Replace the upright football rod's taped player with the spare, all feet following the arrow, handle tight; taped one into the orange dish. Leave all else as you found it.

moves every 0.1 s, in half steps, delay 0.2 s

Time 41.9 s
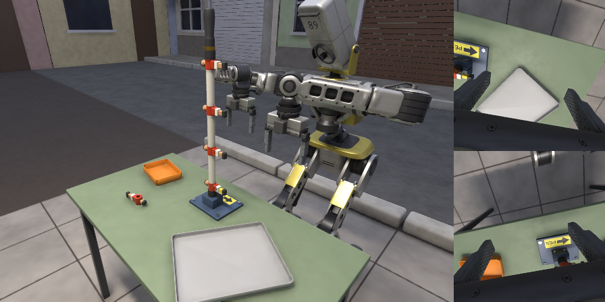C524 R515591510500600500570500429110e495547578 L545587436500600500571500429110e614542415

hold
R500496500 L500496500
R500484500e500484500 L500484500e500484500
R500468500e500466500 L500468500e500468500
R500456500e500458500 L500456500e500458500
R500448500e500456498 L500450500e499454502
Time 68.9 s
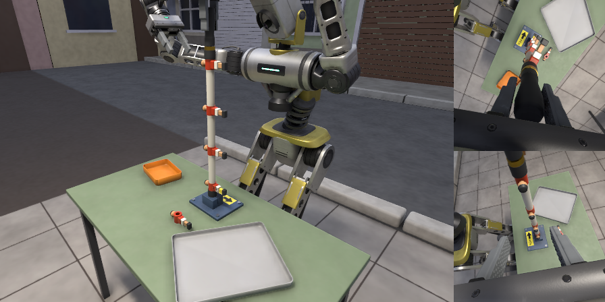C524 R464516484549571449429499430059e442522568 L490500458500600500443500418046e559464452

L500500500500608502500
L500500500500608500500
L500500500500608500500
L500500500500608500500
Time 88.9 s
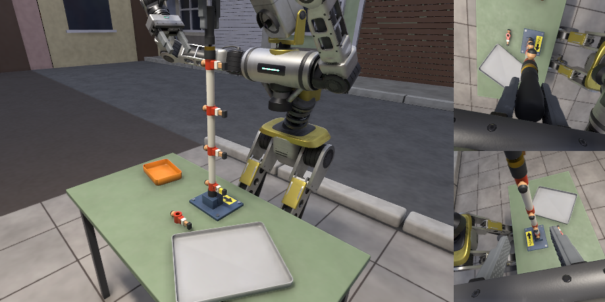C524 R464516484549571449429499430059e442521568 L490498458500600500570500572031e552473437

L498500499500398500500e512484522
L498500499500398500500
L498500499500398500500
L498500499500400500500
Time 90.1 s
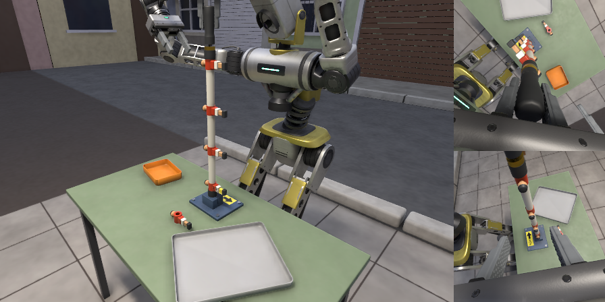C524 R464516484549571449429499430059e442522568 L490498458500600500400500503030e558465450

L501500496500400500500e499500496
L501500496500406498500e498500500
L501496498498442499500
L501492498498480499500
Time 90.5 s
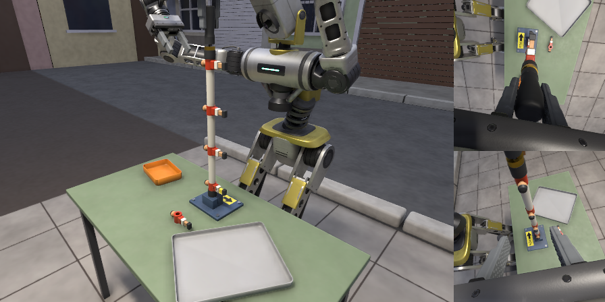C524 R464516484549571449429499430059e442522568 L489498458500600501426500433030e558465450

hold
L501498498
hold
hold
R515500484 L501490498
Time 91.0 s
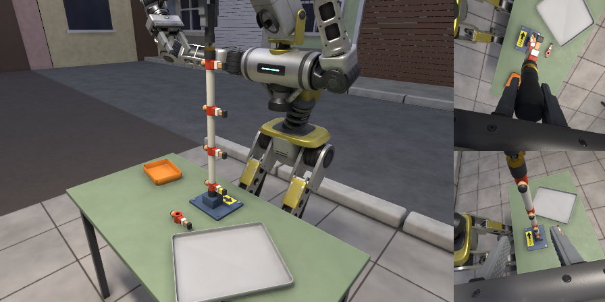C524 R464516484549571449429499430059e442522568 L489497458500600501438500421030e558465451

R531500468502500500500 L505482495
R549500449 L520478481500506500500
R563500437 L539480466500514500500
R570500431e493476438 L559498448500520500500
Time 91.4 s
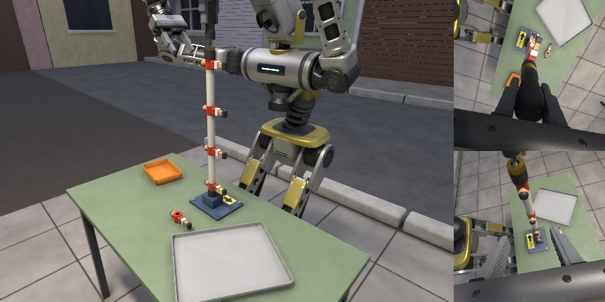C524 R469516479549571450429500430059e441521565 L490495457500600500438500422030e557465451

R568500432e497474437 L573518437500524500500
R559500438 L578538433500526500500e585506419
R549500449 L575550434500526500500e582518416
R536500462 L569558438500524500500
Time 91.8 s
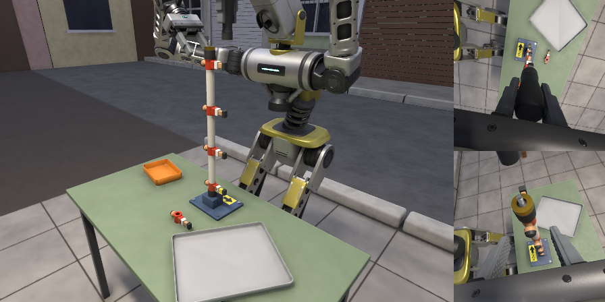C524 R484516464549571450429500430059e439516552 L504496445500600500426500432030e570463442

R523500476500500498460 L566562443500524498500e570532431
R512498489 L557572449500524498500e562540433
L549586455500526500500e553546440
L541596465500526500500e543558438
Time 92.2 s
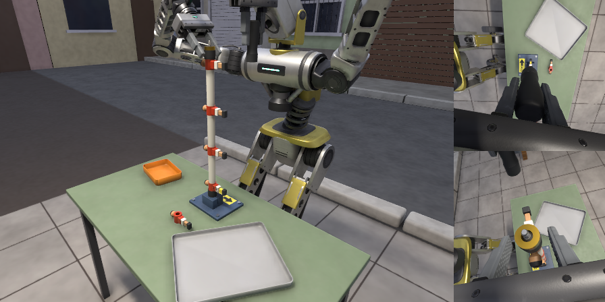C524 R491516457550571450429501430038e440513542 L519509432500600500415500448030e588468425

L534600471500526500500e531560443
L529600474500524500500
L529600474500524500500
L529602474500526500500
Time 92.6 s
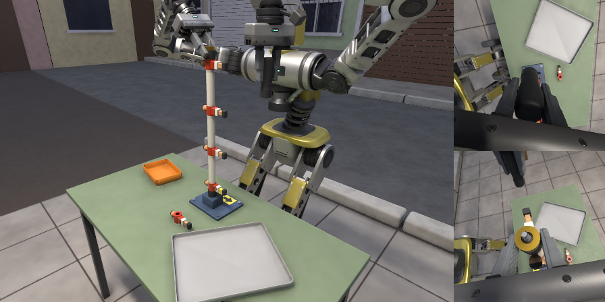C524 R491516457550571450429501430032e440513542 L528531424500600500406500466030e598480411

L529602474500526500500
L529602476500526500500
L529602476500524500500
L529602474500524500500e525564475
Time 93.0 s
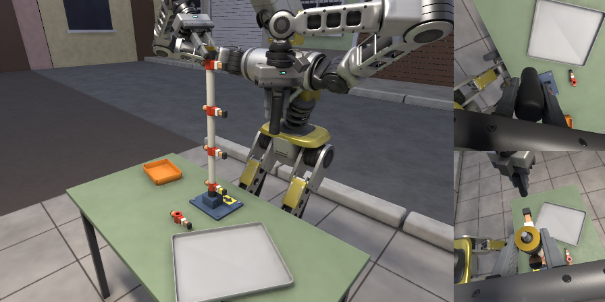C524 R491516457550571450429501430032e440513542 L534554418500600501401500485030e604492403

L529600474500526500500e523574476
L531600474498526500500e524576482
L531602474498524500500e524574488
L529602474500524500500e521564493
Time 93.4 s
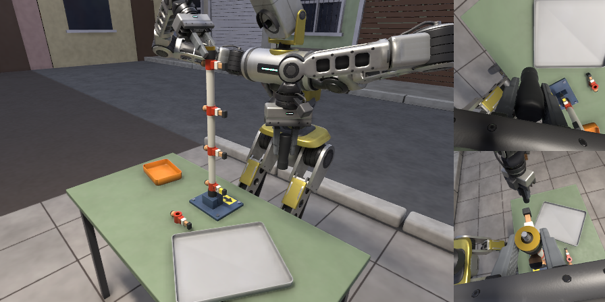C524 R491516457550571450429501430032e440513542 L541577413500600501400500504030e609507398

L529602474500524500500e520558497
L525602477498522500500e516554498
L520604481498518500500e505550497
Re500500500 L513606486500512500500e490544494
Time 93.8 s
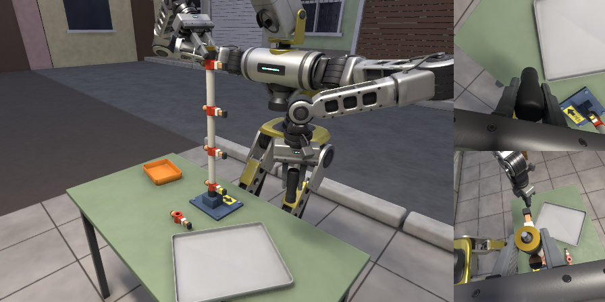C524 R491516457550571450429501430032e440513542 L547600407501600501403500523030e614521396

Re500500500 L508606492500508500500e480546493
L503602497
L500592500
L500566500
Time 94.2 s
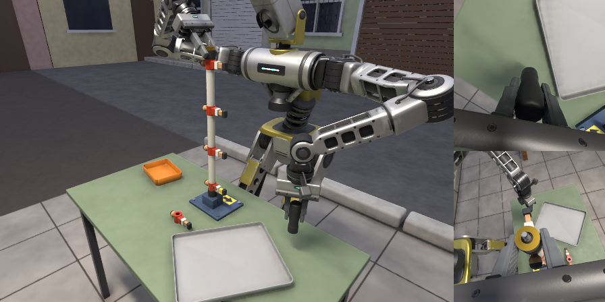C524 R491516457550571450429501430032e440513542 L550623405501600501405501531030e612532395

L500540500
L500524500
L500518500
L500510500
